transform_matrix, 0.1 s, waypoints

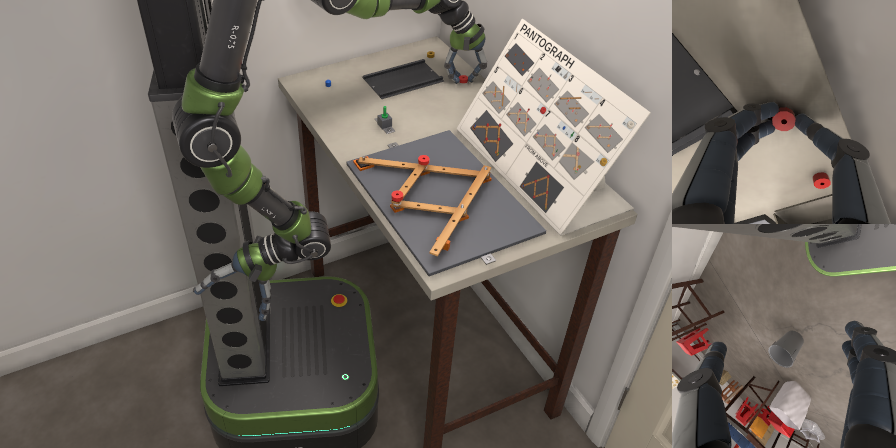R -81 -237 718, -52 -11 -85, 85 -6 -52, 126, tips 0 -75 146, 12 74 147, -12 74 147. L 525 413 818, 0 0 -100, 97 -25 0, 19, tips 0 20 146, 12 -15 147, -12 -16 147. Base. Camera 125 -1244 1869, 2 73 -69, 100 -6 -4
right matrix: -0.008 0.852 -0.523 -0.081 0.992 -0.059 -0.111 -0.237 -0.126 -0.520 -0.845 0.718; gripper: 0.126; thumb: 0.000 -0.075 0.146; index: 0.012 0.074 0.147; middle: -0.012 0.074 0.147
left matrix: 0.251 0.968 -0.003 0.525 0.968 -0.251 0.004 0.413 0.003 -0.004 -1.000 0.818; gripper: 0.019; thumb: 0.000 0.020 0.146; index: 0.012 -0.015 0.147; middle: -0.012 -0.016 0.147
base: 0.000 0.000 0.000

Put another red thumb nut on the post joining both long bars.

right matrix: -0.007 0.855 -0.518 -0.082 0.993 -0.056 -0.107 -0.238 -0.121 -0.515 -0.848 0.718
left matrix: 0.257 0.966 0.007 0.525 0.966 -0.257 -0.005 0.413 -0.003 0.008 -1.000 0.817; gripper: 0.003; thumb: 0.000 0.010 0.142; index: 0.012 -0.009 0.145; middle: -0.012 -0.012 0.145
